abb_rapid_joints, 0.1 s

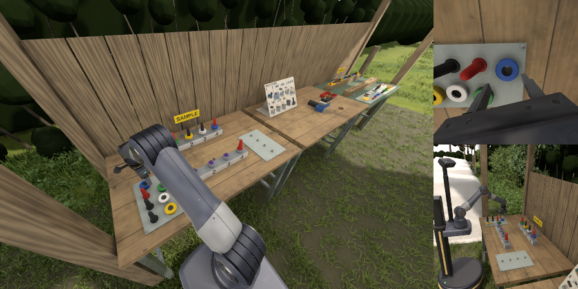R joints -18 58 60 0 62 -88, 606 181 910, -1 -1 -100, 96 28 -1, 68. Torso joints 546. Base. Camera 12 109 1578, 62 -41 -67, -55 -84 0
MoveAbsJ [-18.3,58.1,60.0,-0.1,62.4,-87.9], vmax, fine, tool0;
g_MoveTo 67.8;
Set_torso [546.0];
Set_base [0.0,0.0,0.0];

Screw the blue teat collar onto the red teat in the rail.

MoveAbsJ [-19.5,59.3,58.3,0.2,62.5,-87.9], vmax, fine, tool0;
Set_base [0.0,-0.1,0.0];
